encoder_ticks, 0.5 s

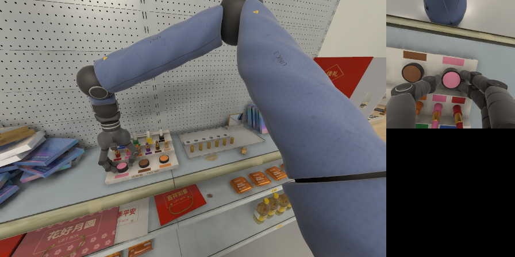R joints 129 8 -113 108 -59 30 96, 638 133 48, 0 4 -100, -10 99 4, 37, tips 0 -31 176, 15 30 178, -15 29 178. Torso joints 526. Base. Head -18 28. Camera 143 -31 450, 84 -27 -47, -31 -95 0
3510,2142,759,3281,1378,2395,3138,37,0,-31,176,15,30,178,-15,29,178,526,0,0,2048,1842,2366

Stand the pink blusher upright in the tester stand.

3507,2142,758,3282,1379,2391,3139,22,0,-24,174,15,23,177,-15,25,177,526,0,0,2048,1843,2366
